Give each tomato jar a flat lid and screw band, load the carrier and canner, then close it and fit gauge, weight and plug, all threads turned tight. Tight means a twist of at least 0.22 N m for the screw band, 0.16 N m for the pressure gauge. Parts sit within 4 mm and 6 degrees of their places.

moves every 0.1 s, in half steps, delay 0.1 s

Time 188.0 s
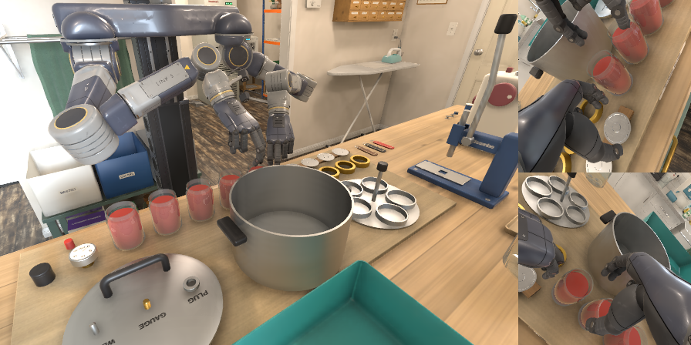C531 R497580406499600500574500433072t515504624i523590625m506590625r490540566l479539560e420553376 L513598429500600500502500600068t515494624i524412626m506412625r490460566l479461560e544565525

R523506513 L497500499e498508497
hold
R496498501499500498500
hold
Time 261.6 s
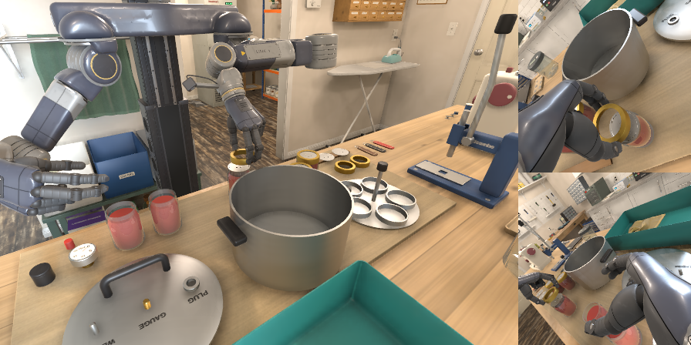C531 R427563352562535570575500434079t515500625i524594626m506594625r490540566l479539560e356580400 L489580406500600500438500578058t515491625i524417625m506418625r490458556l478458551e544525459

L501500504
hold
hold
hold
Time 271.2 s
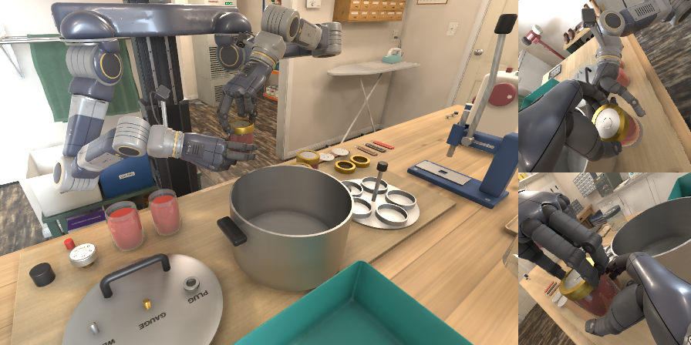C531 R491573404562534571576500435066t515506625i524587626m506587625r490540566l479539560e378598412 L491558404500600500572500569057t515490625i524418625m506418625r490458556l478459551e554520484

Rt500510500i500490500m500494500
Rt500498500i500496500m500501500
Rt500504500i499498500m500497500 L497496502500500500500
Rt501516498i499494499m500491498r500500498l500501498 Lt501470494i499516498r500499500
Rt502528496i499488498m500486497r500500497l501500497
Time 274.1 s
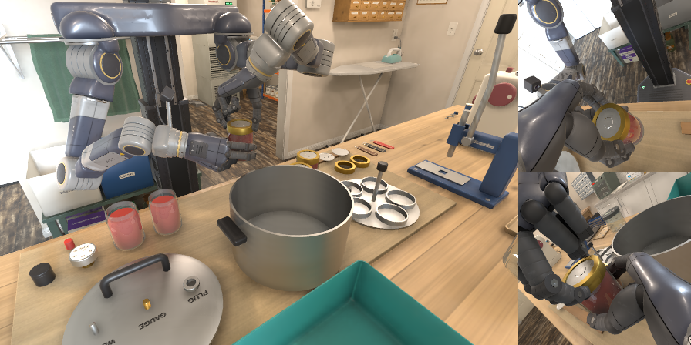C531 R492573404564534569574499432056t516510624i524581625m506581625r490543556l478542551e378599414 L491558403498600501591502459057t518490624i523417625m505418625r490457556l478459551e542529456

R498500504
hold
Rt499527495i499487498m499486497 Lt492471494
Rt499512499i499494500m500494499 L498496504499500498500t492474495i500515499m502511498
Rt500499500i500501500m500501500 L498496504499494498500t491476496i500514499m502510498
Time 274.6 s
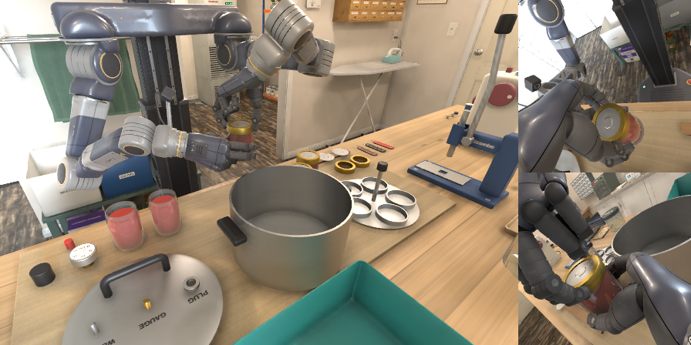C531 R491573404564534569574500432056t516510624i524581625m506581625r490543556l478542551e378599414 L490558403499600500591501459057t517489624i523417625m505418625r490457556l478459551e542529456

Rt500499500i500502500m500502500 L499496503500494500500t492478496i500513499
R498498501t500497500i500503500m500502500 Lt496479497
R491494494t500496500i500504500m500503500 Lt502480498i499511499
R483490485t500491500i500509500m500508500r500498502l500499501 Lt504481498
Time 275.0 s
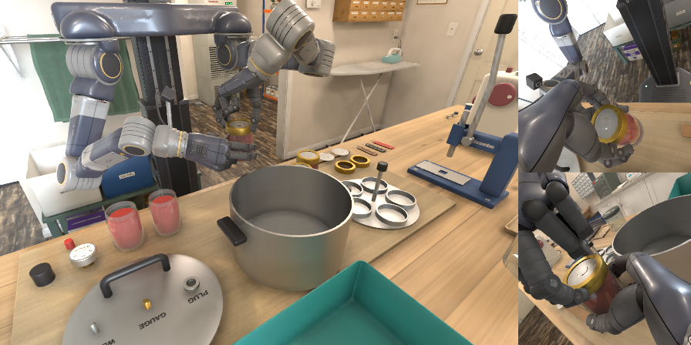C531 R491573404563534570574500433062t516508624i524584625m506585625r490543556l478542551e378598413 L491558404499600501593502462057t507489624i525418625m507416626r490457556l478459551e542529457

R473484474t499491500i500511500m500512500r500497504l501498505 Lt506480498m499511498
R468482471t499494500m500509500r500498506l500499504 L499496503499500498500t506480498
R466482467t499498500i500503500m500503500l501498504 L512482507499494498500t505480498i498510499
R466484467m500498500r500500502l501498503 L532462512500486500500t504480498
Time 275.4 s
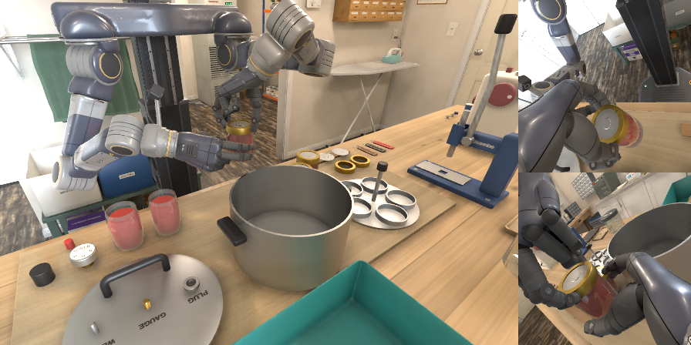C531 R486570398563534570575500433082t516499625i524595625m506596625r490540561l478540555e375597411 L491558404499600500593501463057t511490624i525418625m507417626r490457556l478459551e543528457

R456492462472490509500r500500502l501499503e471468457 L565466522500470500500e533486553
R438506455438478522500t500501500i500498500m500498500r500500504l500500503e458440427 L599490530500456500500e547498584
R427514452418470533500t500504500i500495500m500496500e456424419 L617506535500450500500t504480498m500509499e545508597
R423518453415466538500i500496500e458418427 L620510535500448500500e537512595
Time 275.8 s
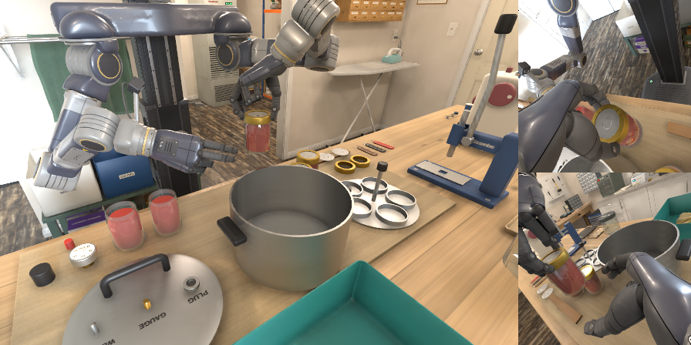C531 R473571388550560562582490443080t515499625i524594625m506594625r490540565l479539559e367586399 L508554408499600500599501488058t513490624i524418625m507418625r490457556l478459551e552528473

R423520453415466542500e462416436 L620508535499448498500e527510590
R423522453417468545500t499500500e466418448 L617508535501448497500e518506582
R433524461431472544500t500503500i500497500m500498500e476434463 L617508535502448499500e513504573
R450524471448478534500t500501500i500499500m500499500e481452479 L619508534500448500500e507504565
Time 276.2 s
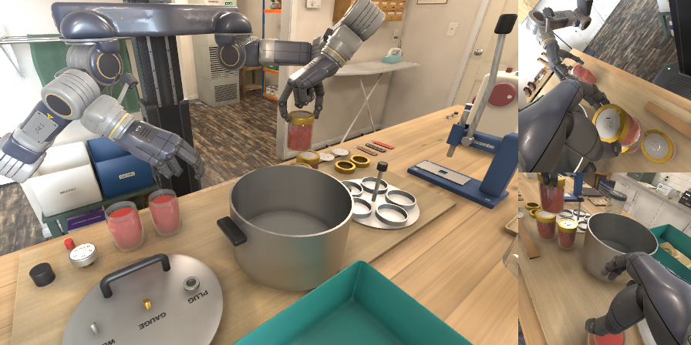C531 R455577376513597519596493472073t515502625i524590625m506591625r490540566l479539559e359569388 L534556415500600500596500527058t514491624i524418625m507418626r490457556l478459551e556530492

R471516486470486520500 L618512532499450498500e503504558
R488506496488496508500i500501500m500501500 L616518533501450497500e501506548
R496500501i500501500 L610528532502450499500e501508540
R498498501500500500500 L607540530501452497500e498514533
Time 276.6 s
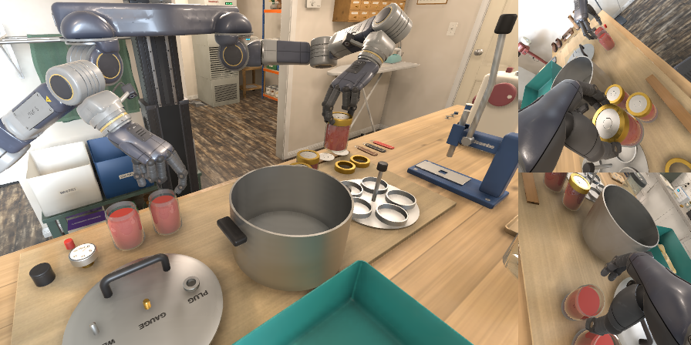C531 R450581372499600500598501481071t515504625i524589625m506590625r490540566l479539559e357566387 L561561422500600500578500562058t514491624i524418625m507418626r490457556l478459551e557531504

L607548530501454497500e496518527
L607550530499454498500e498518516
R498500501 L605550528499454498500t503479498m499509498e497518509
L601550529501454497500e498516501
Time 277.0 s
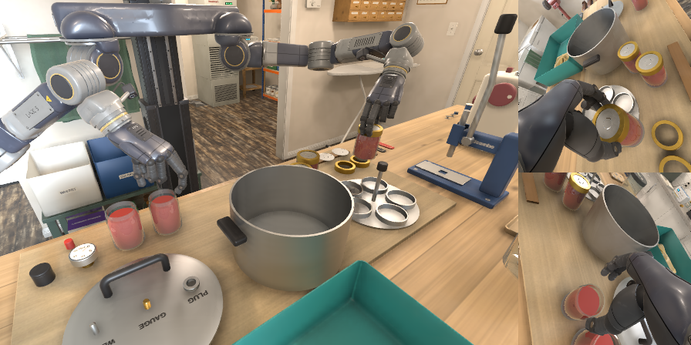C531 R450580372499600500598501481072t515504625i524590625m506590625r490540566l479539559e357566387 L585572428500600500551500586058t514491624i524418625m507418626r490457556l478459551e556536509

L580554523502464499500e499516491
L550554514499476498500
L522544504499488498500
L506524501
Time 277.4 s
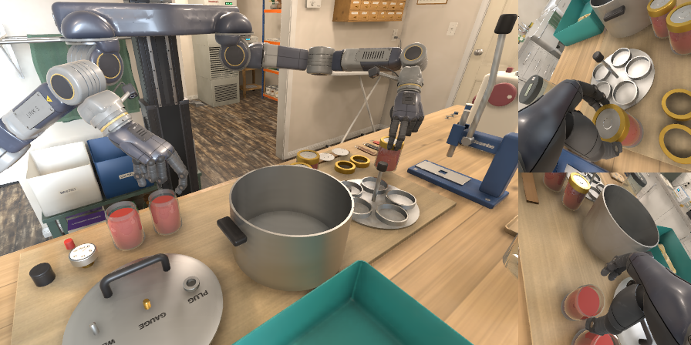C531 R450581372499600500598501481072t515504625i524590625m506590625r490540566l479539559e357566387 L601585433500600501529500596058t516491625i524418625m506418626r490457556l478459551e556540508

L496510498
L494508499t501481498i499510499m500507499
L496506501t500492500i499504500m500503500
L496502501502498499500t500501500i500499500m500499500
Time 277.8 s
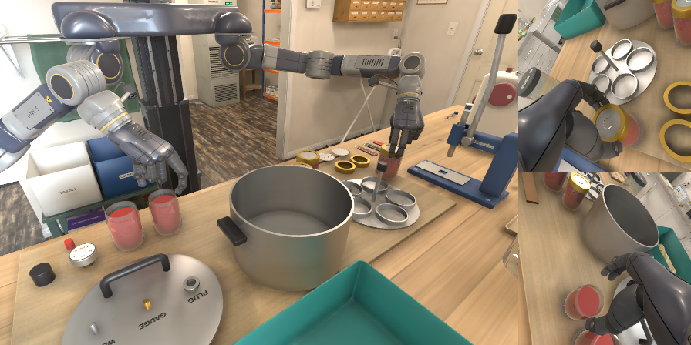C531 R450580372499600500598501481072t515504625i524590625m506590625r490540566l479539559e357566387 L602588433500600500529500596058t516491625i524418625m506418625r490457556l478459551e556542508

L497494499t500501500i500498500m500498500
L497484499t500502500i500497500m500497500
L497480499t500503500i500496500m500496500
Lt500503500i500496500m500495500r500502502l500501502
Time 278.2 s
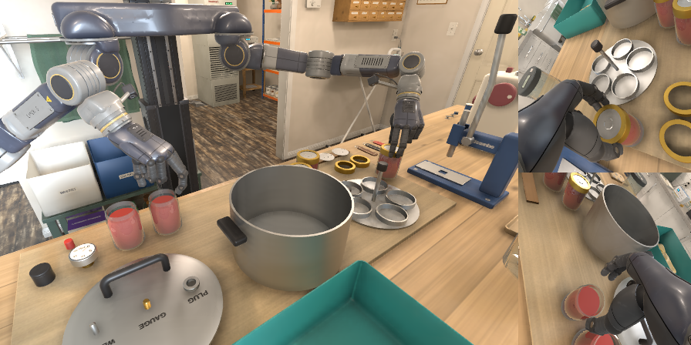C531 R450581372499600500598501481072t515504625i524590625m506590625r490540566l479539559e357566387 L602586433500600501528499596063t516494625i524415625m506416626r490457556l478459551e556541508

Lt500501500r500501504l501502505
L497498502l500501504
Lm501500500r500501506
Lt499499500l500500502
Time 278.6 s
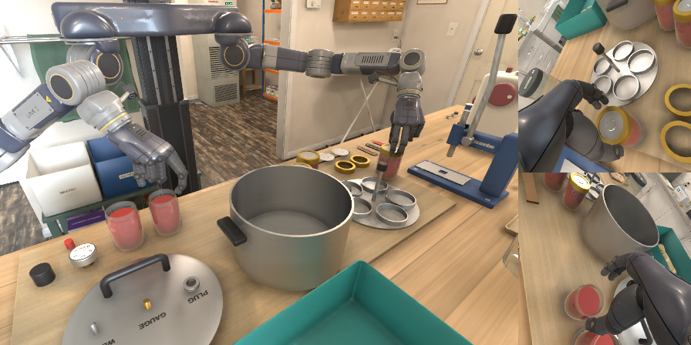C531 R450581372499600500598501481072t515504625i524590625m506590625r490540566l479539559e357566387 L601586433500600501528499596069t516496625i524412625m506412626r490459560l478460555e556540508

Lr500501505
R496500501 Lr500500502
Lr500500502l501500502
hold
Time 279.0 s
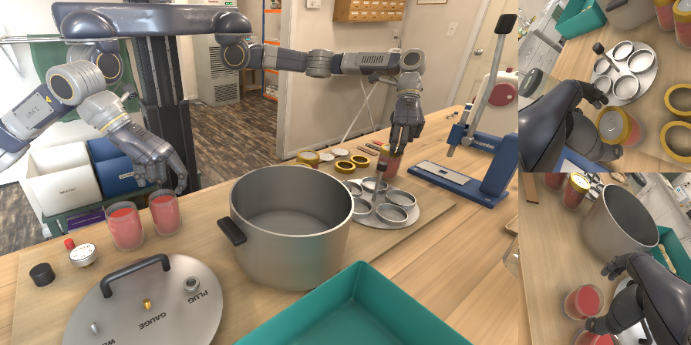C531 R450581372499600500598501481072t515504625i524590625m506590625r490540566l479539559e357566387 L602586433500600501528499596068t515495625i524412625m507412626r490460565l478460557e556540508

hold
R498514501 L495468503l500500501
R497528502499500498500 L487442509500498500500e502472513
R497530502 L460456527500492500500e491486559
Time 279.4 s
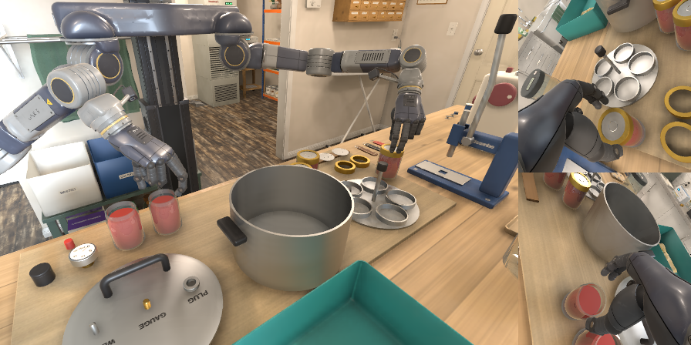C531 R450584372499600500598501481072t515504625i524590625m506591625r490540566l479539559e357568389 L601580433500600501527499596068t515495625i524412625m507412626r490460566l479460559e556538509

R497524502t500501500i500498500m500498500 L431488544500488500500l500501501e478508597
R497520502t500509500i500490500m500490500 L416518554498486501500
R498516501t500511500i500488500m500488500 L412538556498484501500
R500510500t500510500i500495500m500490500 L411550554498484501500e450542591
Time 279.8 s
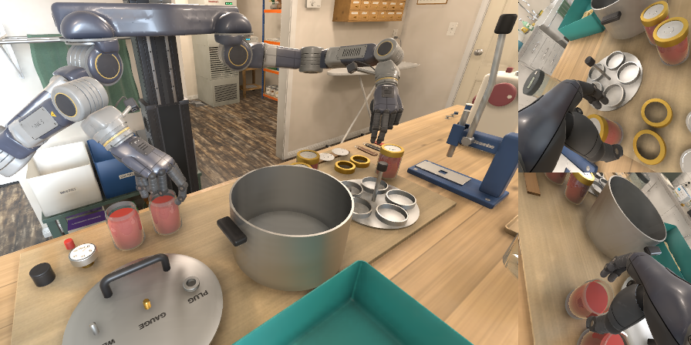C531 R449589372499600500598501481056t515510625i524581625m506582625r490540566l479539559e356571391 L584582444500600501517499599068t515495625i524412625m507412626r490460566l478461560e549543532

Rt500498500i500496500 L412554552498486501500e443538584
Rt500504500m500499500 L415554552500486500500e439536574
Rt501514499i499493500m500496499r500500497l500501498 L420552549500488500500e436534567
Rt501523497i499491499m500493498l501500497 L433542540498490501500e443528552
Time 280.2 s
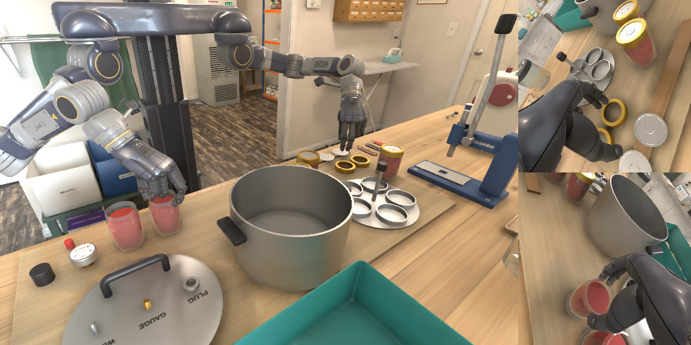C531 R449589372499600500598501481053t515511625i524579626m506579625r490540565l479539559e356571392 L566594455501600500506500600068t515495625i524412625m507412626r490460566l478461560e535551549

Rm500493498r500500497l501500497 L451530531498492501500
R508480509502502499500t501523496i499487498m500489498r500500497l501501498 L472518519
R522456519500504500500r500500497l501500498
R549454542500508500500r500500497l500500498 L498500501501500502500
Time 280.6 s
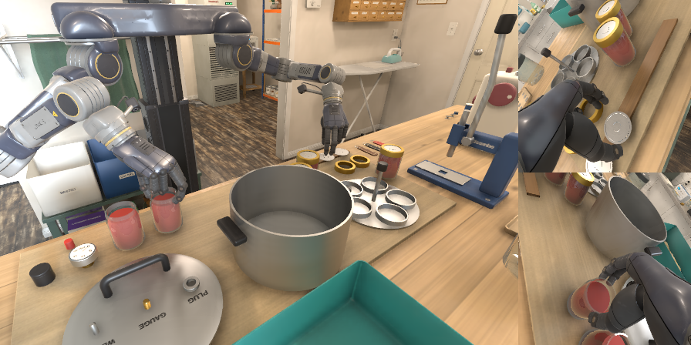C531 R452585374499600500598501480051t515513625i524579626m506578625r490540561l479540556e358569388 L559598459500600499502501600068t515495625i524412625m507412626r490460566l478461560e528554555

R578476566500516500500t502522496r500500497l500500498
R592492580499518498500t502521497i499488498m499490498l500500498e594482450
R596498583499518498500t502520497r500501498l500501498e610480453
R595498581500520500500t502519497i499489498m500491498r500501498l500501498e629482462
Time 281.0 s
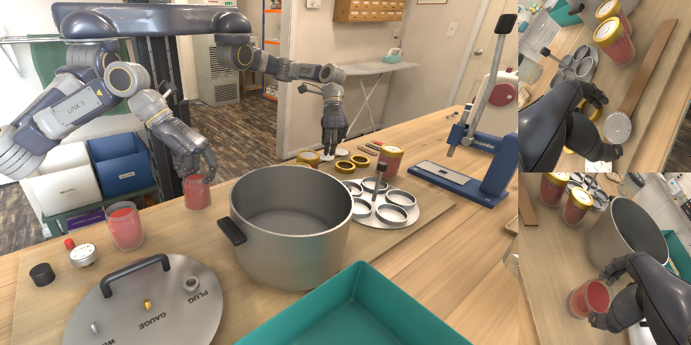C531 R471582389500600500595500468051t515513625i524578626m506578625r491540558l479540553e378565377 L560598459500600500502500600068t515495625i524412625m507412626r490460566l478461560e529554555

R594498579500520500500e638480476
R579508568499516498500t501518498i499490499m500492498r499501499l500501499e615486493
R559522552501512497500e581500506
R532524529r499501499l500501499
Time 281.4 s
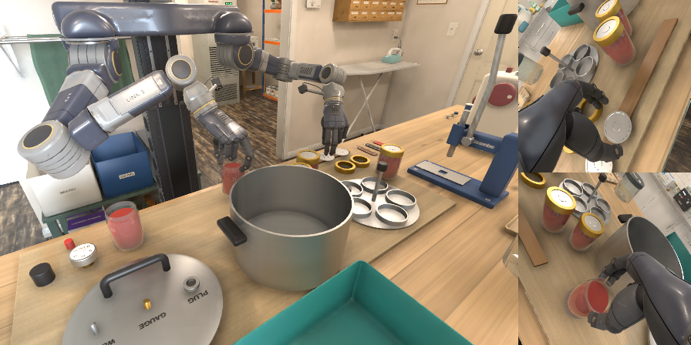C531 R489585404499600500590500457051t515512625i524578626m506578625r490541557l478541551e403562375 L560599460499600500502500600068t515495625i524412625m507412626r490460566l478461560e529554555

R508518512r500502499
R496512501500500500500
R496512501t501515498i499492499m500493499
Rt500507499i499496499m500497499r500499500
